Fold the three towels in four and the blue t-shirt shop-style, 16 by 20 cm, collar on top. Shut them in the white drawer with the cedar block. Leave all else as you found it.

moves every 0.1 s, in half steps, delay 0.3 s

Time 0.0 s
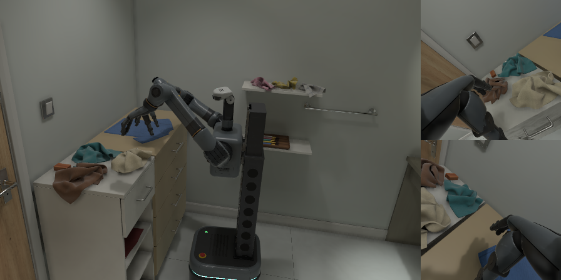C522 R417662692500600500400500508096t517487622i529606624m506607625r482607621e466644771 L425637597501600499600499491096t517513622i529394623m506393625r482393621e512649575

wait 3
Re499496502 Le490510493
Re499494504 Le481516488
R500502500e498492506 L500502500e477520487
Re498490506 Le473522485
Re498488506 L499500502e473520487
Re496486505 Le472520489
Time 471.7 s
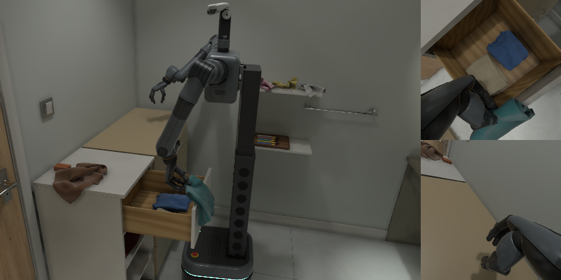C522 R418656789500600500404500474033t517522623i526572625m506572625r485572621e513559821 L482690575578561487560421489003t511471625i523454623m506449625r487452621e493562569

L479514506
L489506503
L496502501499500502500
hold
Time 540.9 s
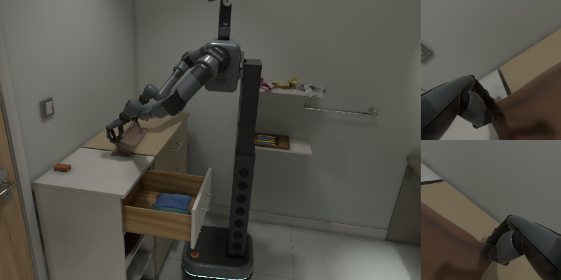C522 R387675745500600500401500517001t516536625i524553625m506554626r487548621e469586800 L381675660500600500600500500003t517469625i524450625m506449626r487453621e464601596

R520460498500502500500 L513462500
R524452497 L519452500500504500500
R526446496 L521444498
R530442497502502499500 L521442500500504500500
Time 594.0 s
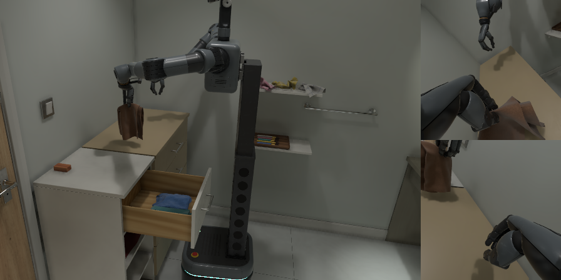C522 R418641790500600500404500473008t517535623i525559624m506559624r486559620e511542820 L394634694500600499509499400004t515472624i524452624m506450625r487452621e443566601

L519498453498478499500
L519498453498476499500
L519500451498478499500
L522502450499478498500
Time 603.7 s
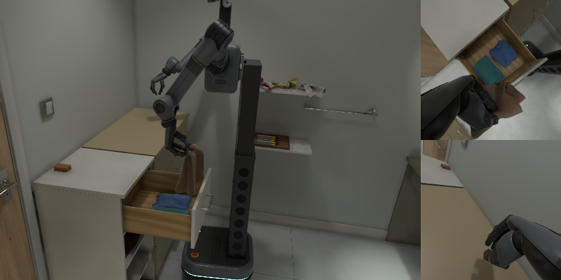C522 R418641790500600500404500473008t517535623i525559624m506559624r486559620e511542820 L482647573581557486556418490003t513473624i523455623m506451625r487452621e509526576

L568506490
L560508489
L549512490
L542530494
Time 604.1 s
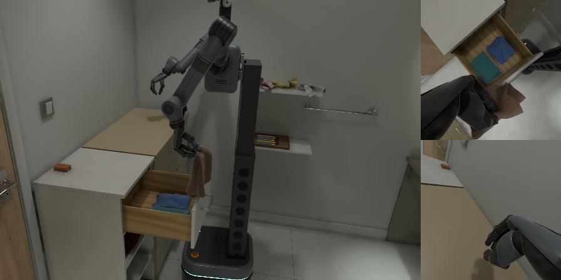C522 R418641790500600500404500473008t517535623i525559624m506559624r486559620e511542820 L493647571581557486557418490003t513473624i523455623m506451625r487452621e513523578

L535548494
L528564496
L521570498
L508564502
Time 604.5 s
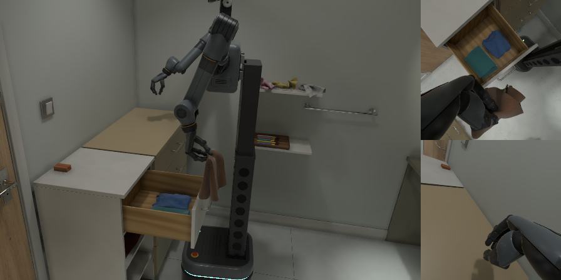C522 R418641790500600500404500473008t517535623i525559624m506559624r486559620e511542820 L504651569581557486556418490003t513473624i523455623m506451625r487452621e513521579

L490552505
L465542510
L446538513
L437536514
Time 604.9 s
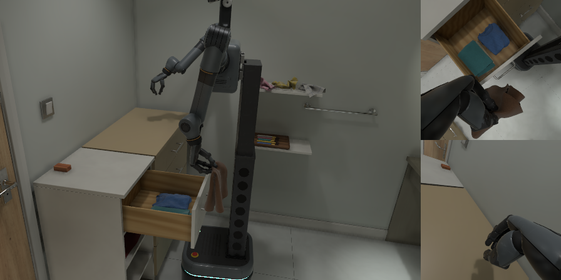C522 R418641790500600500404500473008t517535623i525559624m506559624r486559620e511542820 L509665569581557487556418490003t513472624i523455623m506451625r487452621e507531573

L439536515499500502500
L444538512501500504500
L446538511500500506500
L448536511500500506500
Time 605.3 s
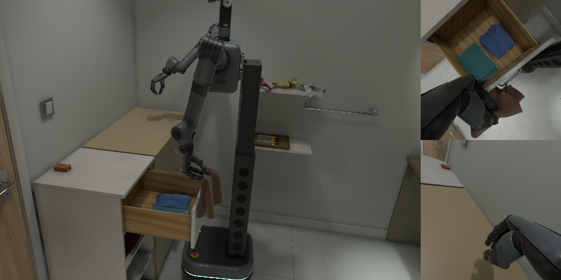C522 R418641790500600500404500473008t517535623i525559624m506559624r486559620e511542820 L499674571581557486556418490003t513473624i523455623m506451625r487452621e501541570

L448536513
L446536513501502504500
L446534511500502506500
L451530508500500506500
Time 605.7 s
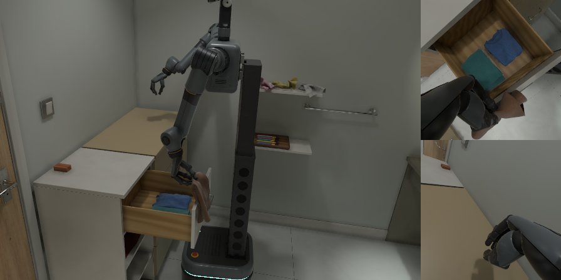C522 R418641790500600500404500473008t517535623i525559624m506559624r486559620e511542820 L488682574579560487559420490003t513472624i523455623m506451625r487452621e496551568

L458526508501500504500e477526506
L469520507501500504500e477520506
L477514506
hold
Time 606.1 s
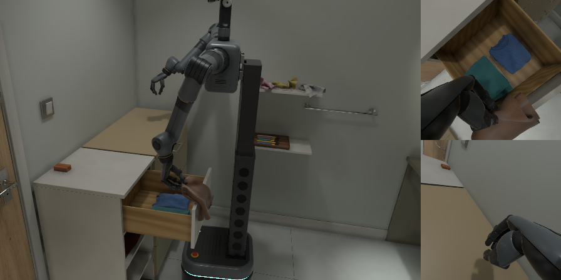C522 R418641790500600500404500473008t517535623i525559624m506559624r486559620e511542820 L476690576577563487562422489004t513472624i523455623m506450625r487452621e490560568

L498502501
L500500500
hold
hold
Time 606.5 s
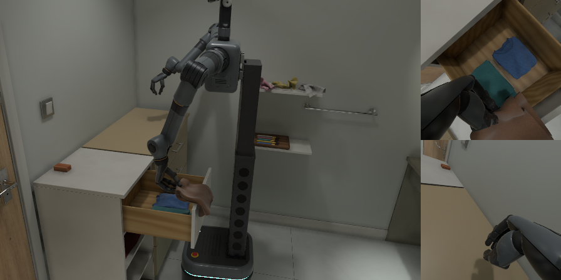C522 R418641790500600500404500473008t517535623i525559624m506559624r486559620e511542820 L471694577576564487563423489004t513472624i523454623m506450626r487452621e487563569

hold
hold
hold
hold
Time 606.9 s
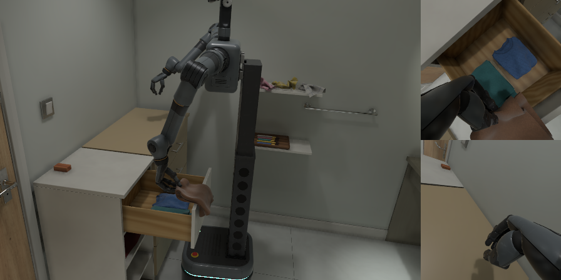C522 R418641790500600500404500473008t517535623i525559624m506559624r486559620e511542820 L471694577576564487563423489004t513472624i523454623m506450626r487452621e487563569

hold
hold
hold
hold
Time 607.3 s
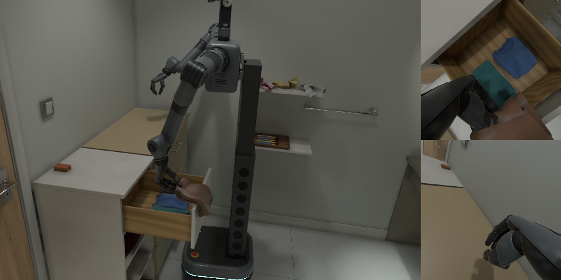C522 R418641790500600500404500473008t517535623i525559624m506559624r486559620e511542820 L471694577576564487563423489004t513472624i523454623m506450626r487452621e487563569

hold
hold
hold
hold
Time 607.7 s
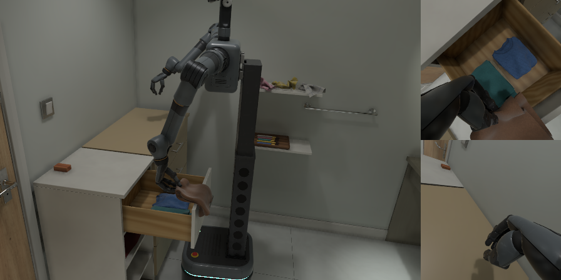C522 R418641790500600500404500473008t517535623i525559624m506559624r486559620e511542820 L471694577576564487563423489004t513472624i523454623m506450626r487452621e487563569

hold
L498500499
L494506500499500502500
L487514502501500504500
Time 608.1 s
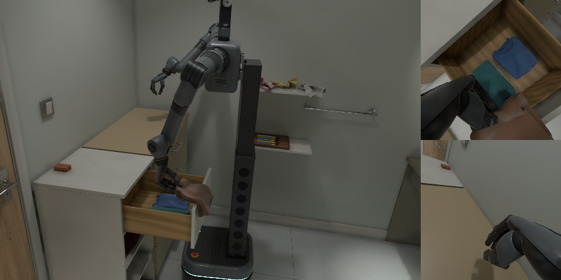C522 R418641790500600500404500473008t517535623i525559624m506559624r486559620e511542820 L471694577576564487563423489004t513472624i523454623m506450626r487452621e487563569

L480522502501500504500
L474528502500500506500
L472534504501500509500
L472536504501500511500
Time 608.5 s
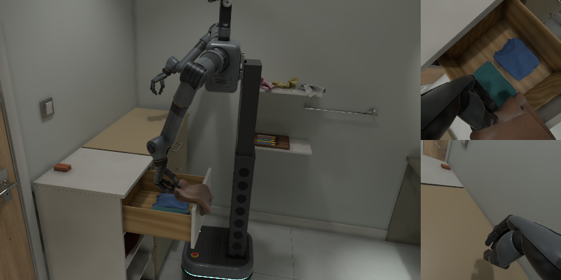C522 R418641790500600500404500473008t517535623i525559624m506559624r486559620e511542820 L469695577575565487564424489004t513472624i523454623m506450626r487452621e486565569

L474538502501500511500
L476540503502500513500
L477540506502500515500
L477540506502500515500
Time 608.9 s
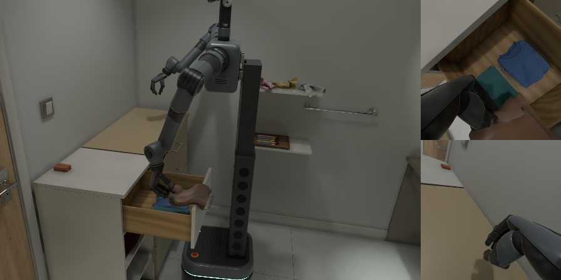C522 R418641790500600500404500473008t517535623i525559624m506559624r486559620e511542820 L462704578570570488569429488004t513472624i523454623m506450626r487452621e484571571

L474538504504500516500
L472538504503500518500
L470536503502500520500
L472534504502500520500
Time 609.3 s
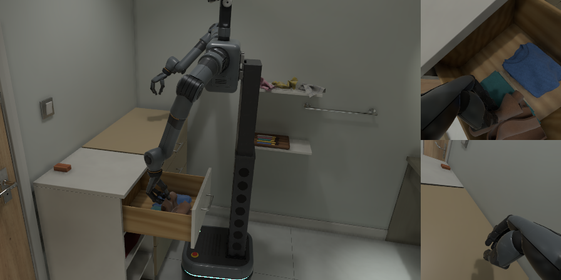C522 R418641790500600500404500473008t517535623i525559624m506559624r486559620e511542820 L457713579563577489576436487003t513472624i523454623m506450626r487452621e482578573

L467530505502500520500
L469526505504500520500
L472520504504500520500
L476514503503500518500
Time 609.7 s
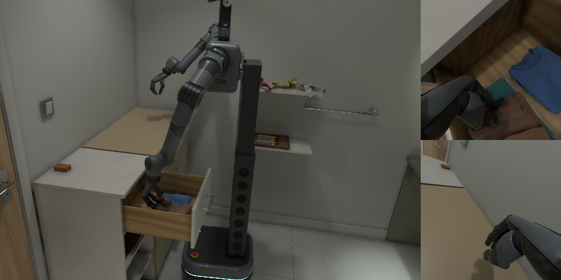C522 R418641790500600500404500473008t517535623i525559624m506559624r486559620e511542820 L450721580552585491584448485003t513471624i523453623m506450626r487452621e483586575

L482508503502500515500
L487506502501500511500
hold
hold
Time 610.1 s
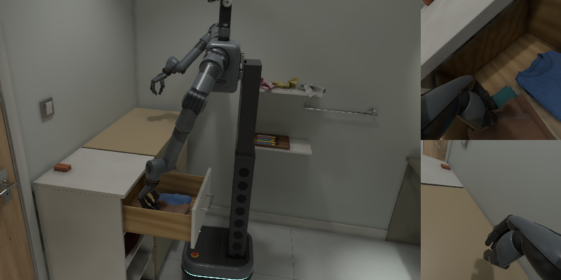C522 R418641790500600500404500473008t517535623i525559624m506559624r486559620e511542820 L444725581540591493590460484003t513471624i523453624m506449626r487452621e488593576

hold
hold
hold
hold
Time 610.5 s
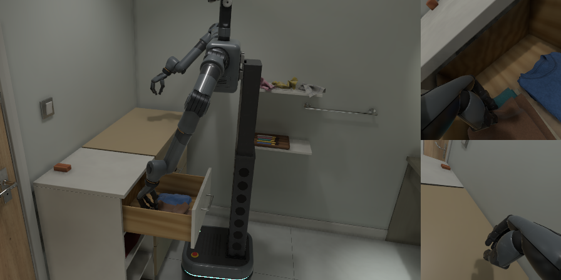C522 R418641790500600500404500473008t517535623i525559624m506559624r486559620e511542820 L442726582537593493591463484003t513471624i523453624m506449626r487452621e490595577

hold
hold
hold
hold
hold
